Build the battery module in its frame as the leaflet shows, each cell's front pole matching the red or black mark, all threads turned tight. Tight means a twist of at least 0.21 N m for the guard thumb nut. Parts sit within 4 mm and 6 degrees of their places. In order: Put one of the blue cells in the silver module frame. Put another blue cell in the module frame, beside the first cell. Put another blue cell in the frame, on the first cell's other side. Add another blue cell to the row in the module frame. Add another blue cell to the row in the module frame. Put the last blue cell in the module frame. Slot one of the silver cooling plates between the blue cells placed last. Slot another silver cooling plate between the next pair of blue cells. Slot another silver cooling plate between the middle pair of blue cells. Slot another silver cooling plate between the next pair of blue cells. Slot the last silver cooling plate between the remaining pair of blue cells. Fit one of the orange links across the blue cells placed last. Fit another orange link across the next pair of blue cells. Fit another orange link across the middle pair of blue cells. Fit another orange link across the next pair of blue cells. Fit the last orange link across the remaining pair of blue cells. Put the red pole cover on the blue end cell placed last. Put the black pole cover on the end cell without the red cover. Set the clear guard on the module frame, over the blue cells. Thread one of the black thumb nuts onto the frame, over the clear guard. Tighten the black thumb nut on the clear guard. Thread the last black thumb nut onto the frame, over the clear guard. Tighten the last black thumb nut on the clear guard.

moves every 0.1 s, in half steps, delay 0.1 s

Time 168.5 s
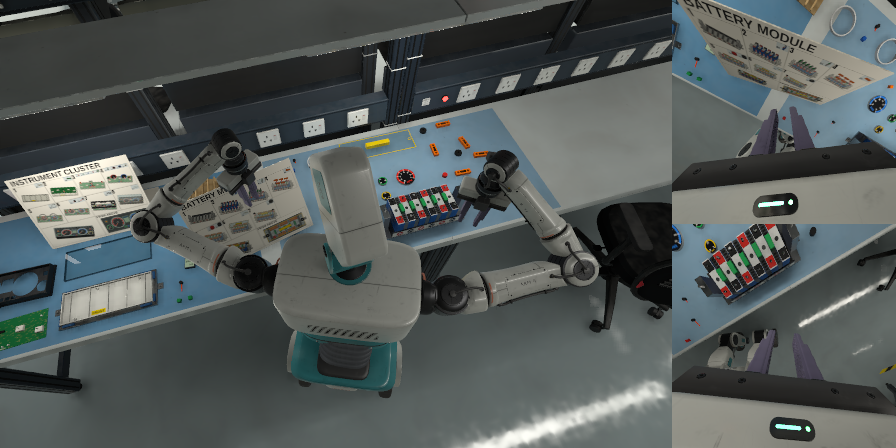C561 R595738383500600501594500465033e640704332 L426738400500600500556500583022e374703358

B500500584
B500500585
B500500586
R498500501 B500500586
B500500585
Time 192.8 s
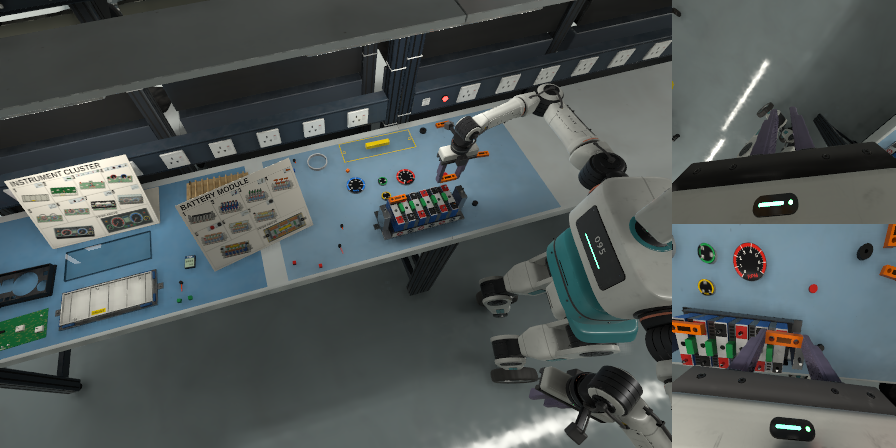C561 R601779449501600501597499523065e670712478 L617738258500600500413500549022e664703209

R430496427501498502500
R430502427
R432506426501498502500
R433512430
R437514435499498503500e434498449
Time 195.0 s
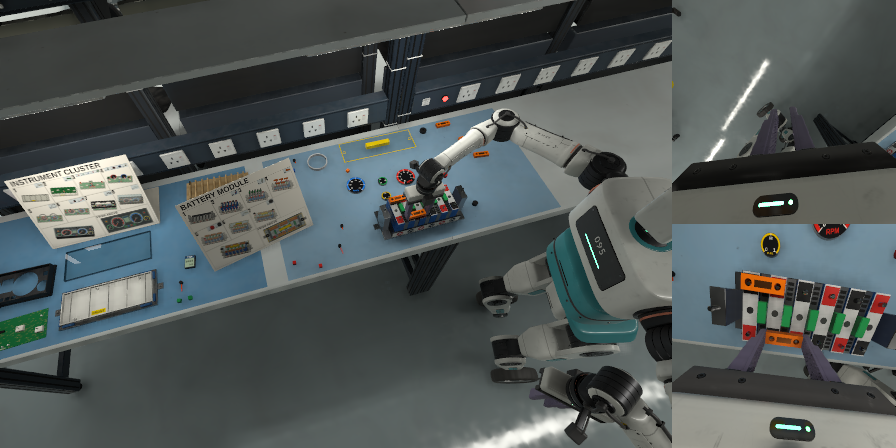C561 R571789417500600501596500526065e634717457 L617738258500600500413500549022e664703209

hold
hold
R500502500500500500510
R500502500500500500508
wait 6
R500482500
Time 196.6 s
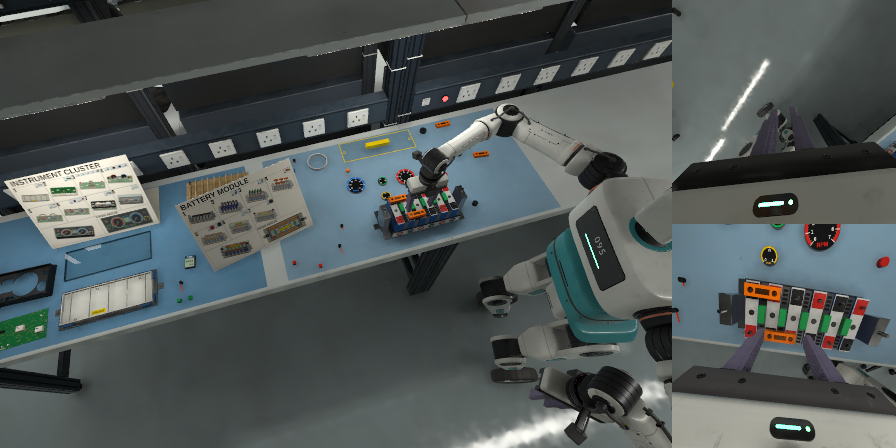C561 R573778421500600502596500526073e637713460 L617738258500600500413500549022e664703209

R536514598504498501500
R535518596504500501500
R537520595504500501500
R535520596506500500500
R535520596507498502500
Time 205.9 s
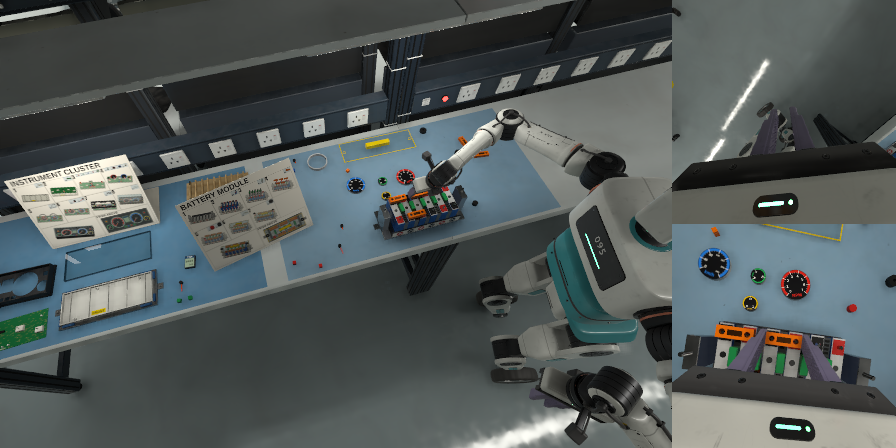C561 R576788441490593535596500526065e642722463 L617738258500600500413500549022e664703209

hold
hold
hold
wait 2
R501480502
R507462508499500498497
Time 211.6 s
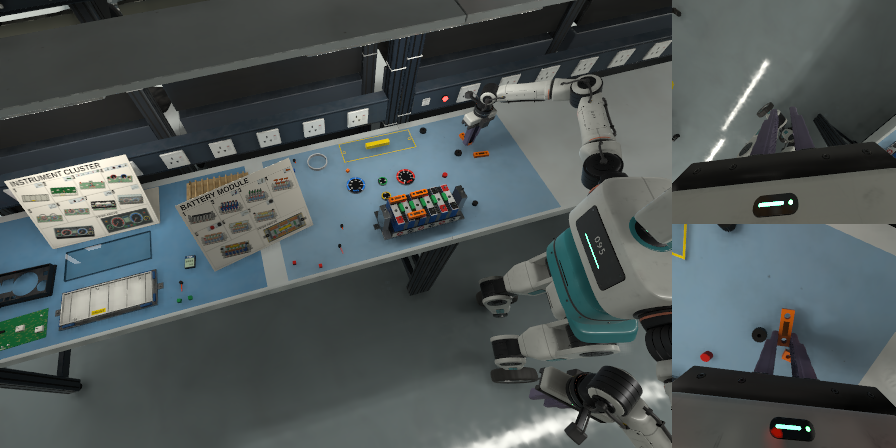C561 R641801514500600502590500545021e703705480 L617738258500600500413500549022e664703209

R462456422497466499500
R462460420498464501500
R462464420498466501500
R462468420498466501500
R459472419500466500500
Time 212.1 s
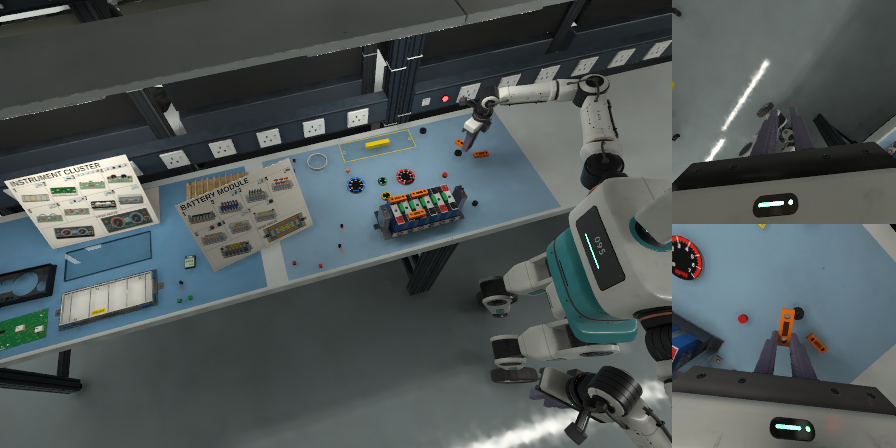C561 R632788494500600501572500570021e704704479 L617738258500600500413500549022e664703209

R459476419500464500500
R462478420497464499500
R462482420497466499500
R460486421500466500500
R462488420500466500500
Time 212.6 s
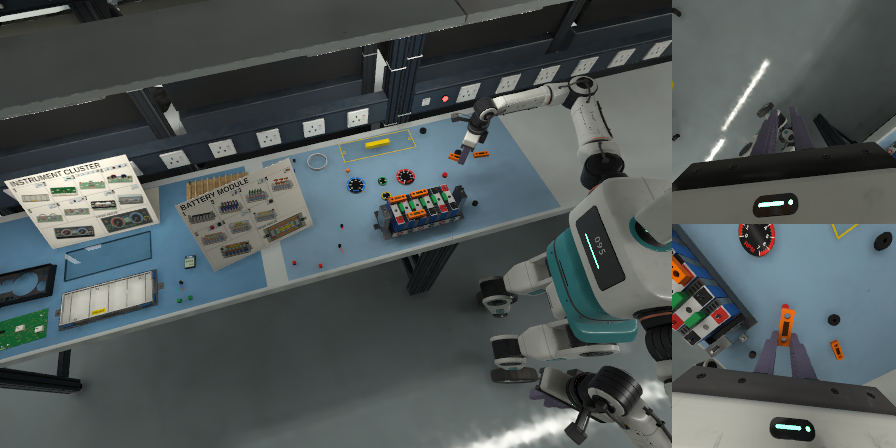C561 R621781472500600501545500589021e695707481 L617738258500600500413500549022e664703209

R461490418498466501500
R460494421498466501500
R460498421500466500500
R462500420500464500500
R461502418498464501500e430514486
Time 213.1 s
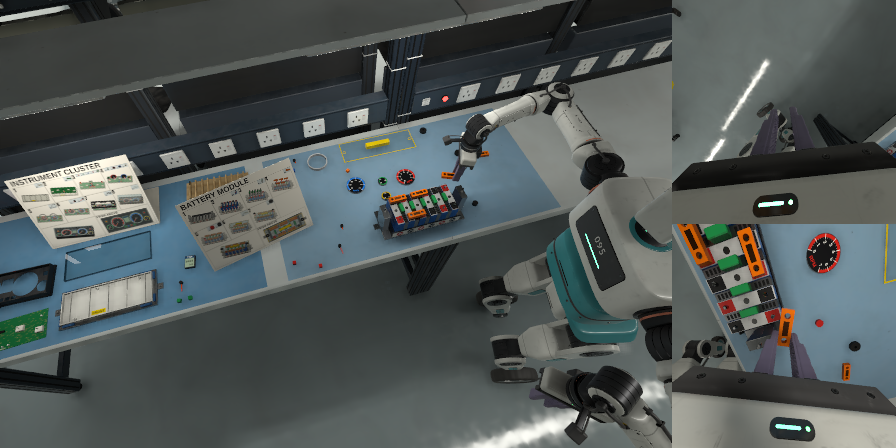C561 R610779450500600501514499599021e679713480 L617738258500600500413500549022e664703209

R462504420498466501500
R461508425500468500500
R466510427500470500500
R474508443498476501500
R481506462499482503500
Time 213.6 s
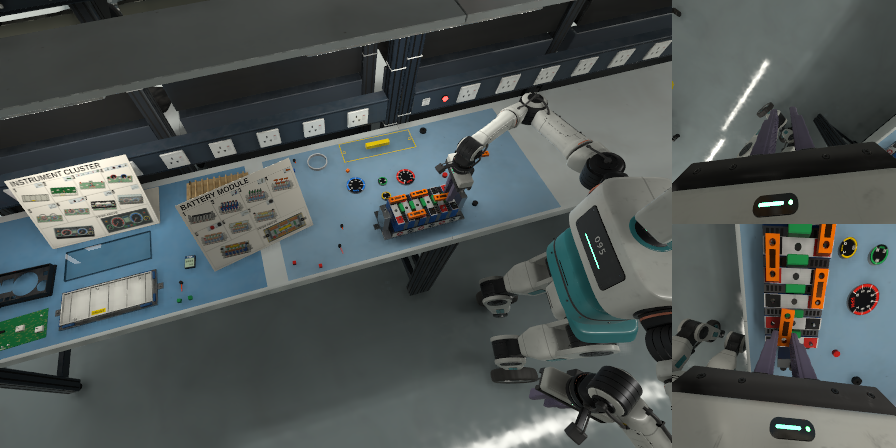C561 R600781429500600500482500598021e659718474 L617738258500600500413500549022e664703209

R491504480
hold
hold
hold
hold
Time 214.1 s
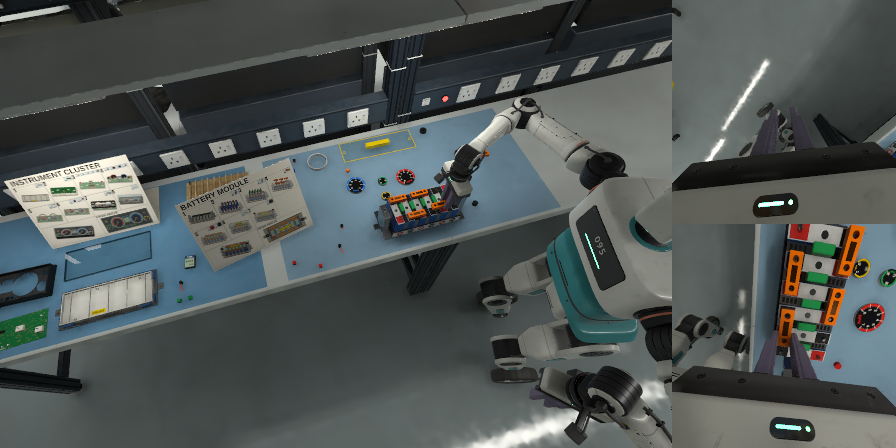C561 R598782423499600500474500597021e655719472 L617738258500600500413500549022e664703209

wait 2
R498510501
R498520501
R500524500
R500520500500498500500
R500520500
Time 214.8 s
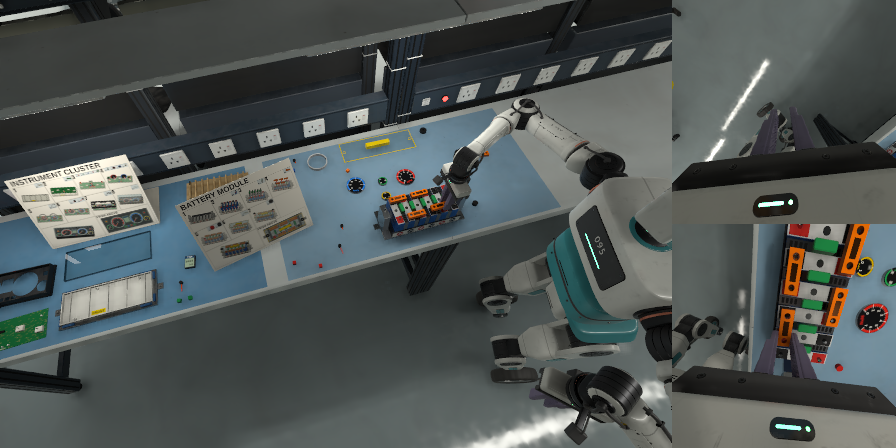C561 R597785424499600500474500597021e655720472 L617738258500600500413500549022e664703209

R500518500
R498510501
hold
hold
R500502500500502500510
R500502500500502500507
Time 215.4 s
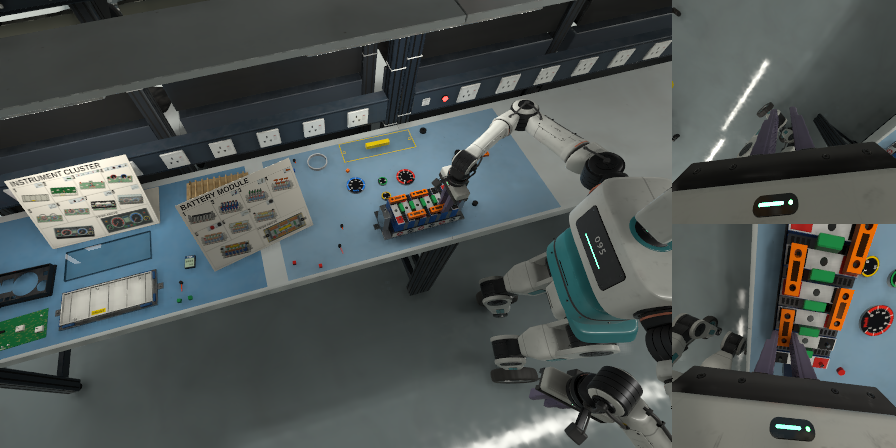C561 R597789424499600500473500596021e655721472 L617738258500600500413500549022e664703209

hold
hold
hold
hold
hold
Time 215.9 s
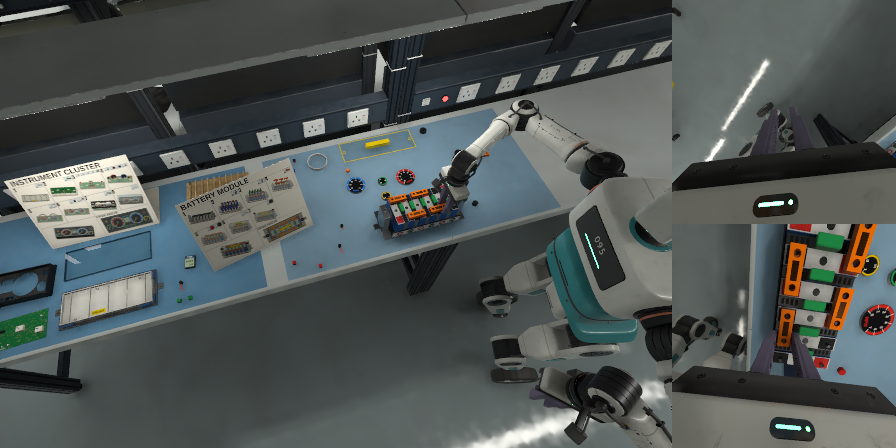C561 R597789424499600500474500597028e655721472 L617738258500600500413500549022e664703209

hold
R501482502
R505462507
R519446523
R535444541500502500503
R546458560
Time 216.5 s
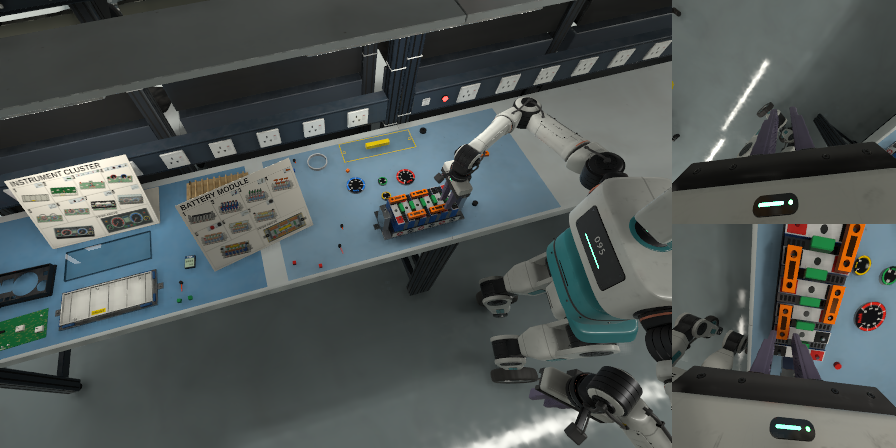C561 R599782426499600500474500597028e658719474 L617738258500600500413500549022e664703209

R557480573501504497505
R564494580
R564500580499504498506
R562504580500504500500
R561508578500504500500
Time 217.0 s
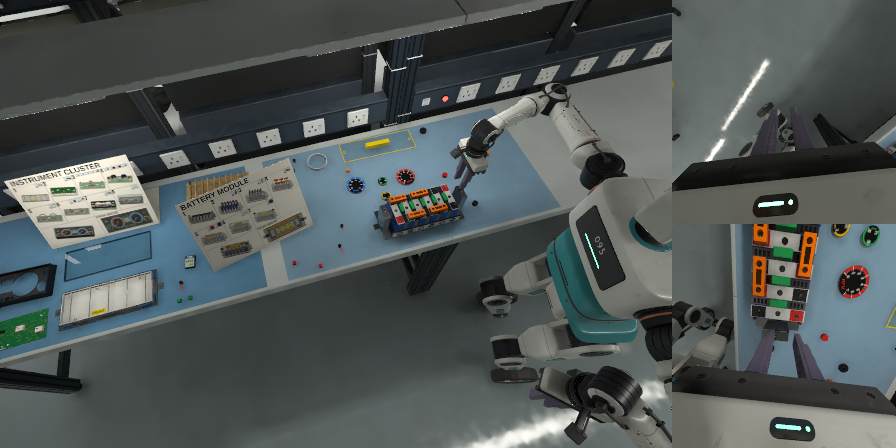C561 R614776445499600500477500597034e681712481 L617738258500600500413500549022e664703209

R561512578499504498500e586478498
R561516578499504498504
R561520578500504500500
R563526578502504499500
R560528576502504499500
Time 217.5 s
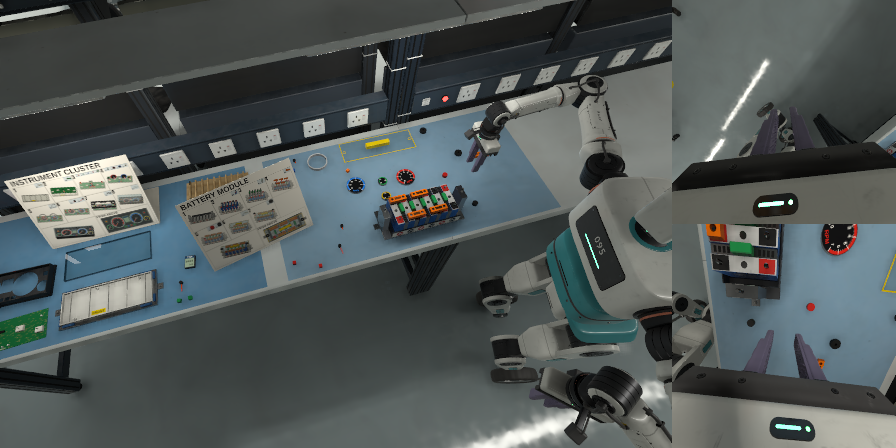C561 R631780467499600499481500598038e705705479 L617738258500600500413500549022e664703209

R558530575502504499504
R558536575500504500500e541488484
R557540573500504500500e533494486
R557540571502504499500e526496489
R557542571502504499503e520496491
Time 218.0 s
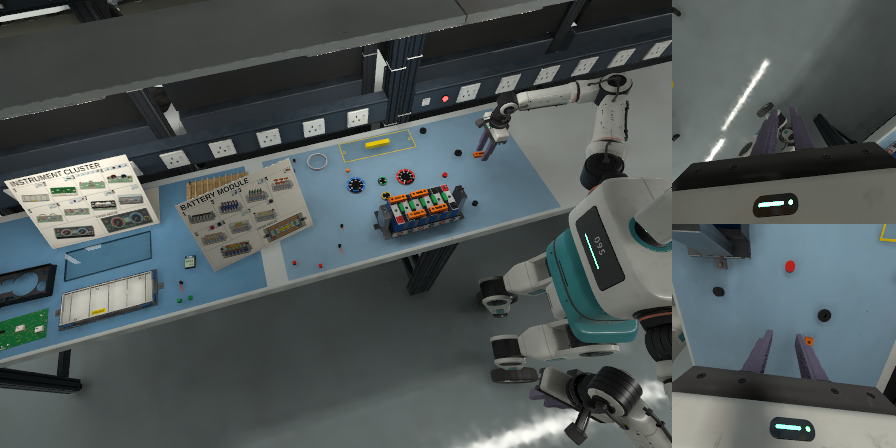C561 R647789487499600499484500599042e718700475 L617738258500600500413500549022e664703209

R553546568500504500500e511504496
R549544563500504500500
R539534550
R526524533502502499500
R512512517
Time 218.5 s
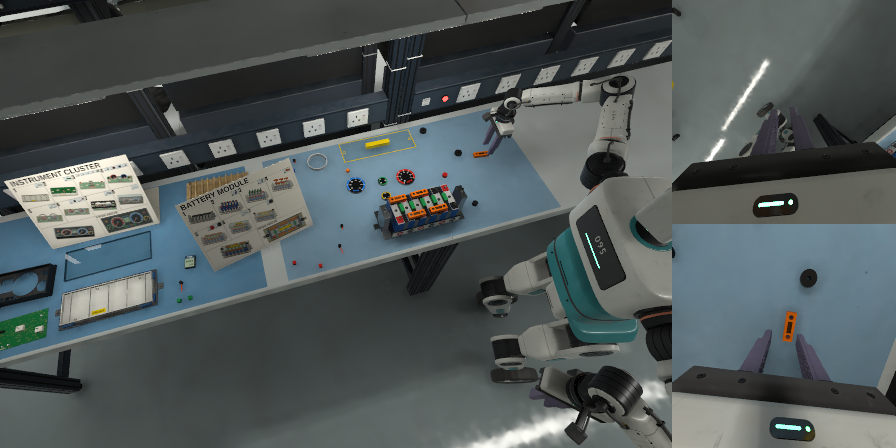C561 R661800505499600499487501599045e721701474 L617738258500600500413500549022e664703209

hold
hold
hold
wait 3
R502512499
R501524497
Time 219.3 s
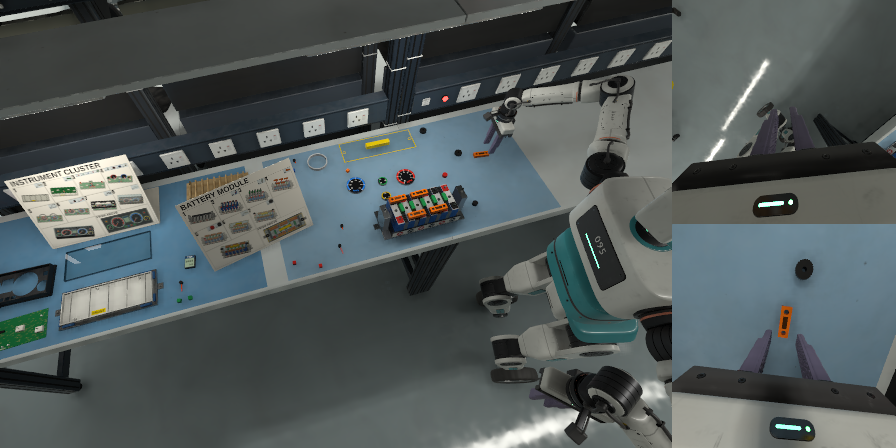C561 R662802507500600500488500599045e721701474 L617738258500600500413500549022e664703209

R499534498
R499536498
R500534500
R500528500
R500516500
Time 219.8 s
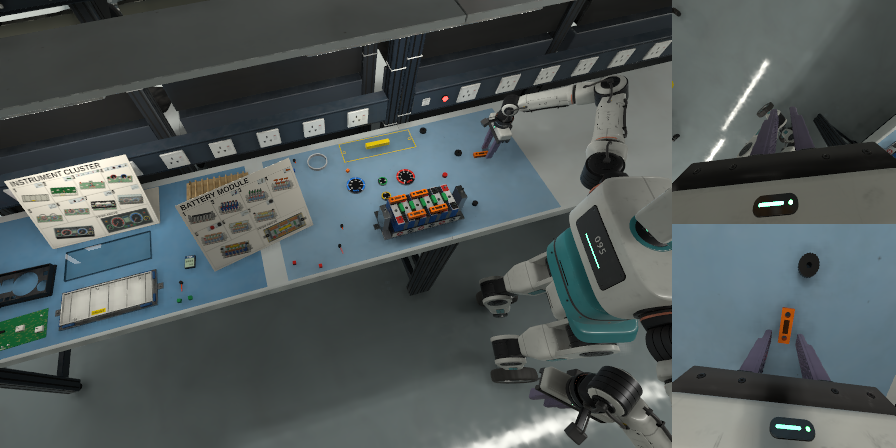C561 R663810506500600500488500599045e718702475 L617738258500600500413500549022e664703209

hold
hold
R500498500501500502464
hold
hold
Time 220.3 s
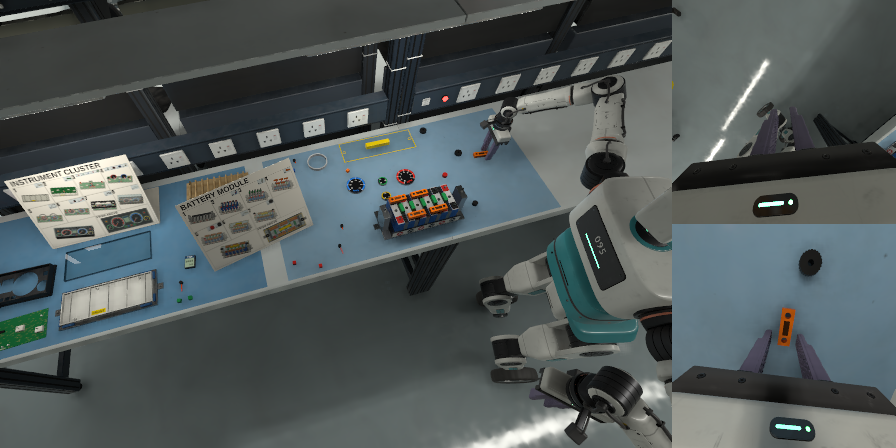C561 R663812506499600500488500599045e717703476 L617738258500600500413500549022e664703209

hold
hold
hold
hold
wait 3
R488488489e504504499
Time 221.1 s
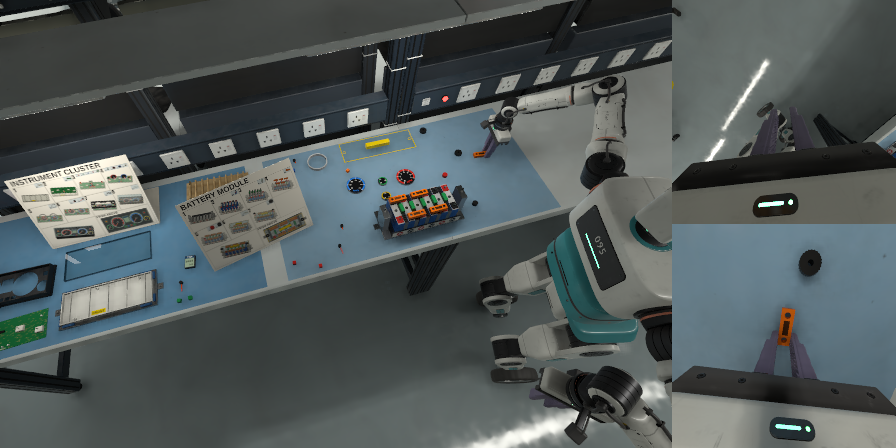C561 R663812506499600500488500599021e717703475 L617738258500600500413500549022e664703209

R474474475500498500500e504504499
R460456459499496498500
R447442446499496498500
R441438440500496500500
R436440438500496500500
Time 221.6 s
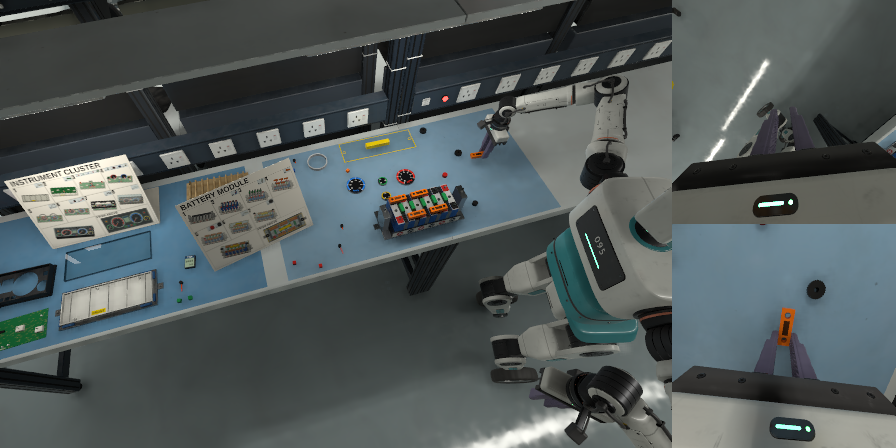C561 R654803498500600500486500599021e718702475 L617738258500600500413500549022e664703209

R435444436500496500500
R432450432498496501500
R431456429498494501500
R428462427498494501500
R426468428500494500500
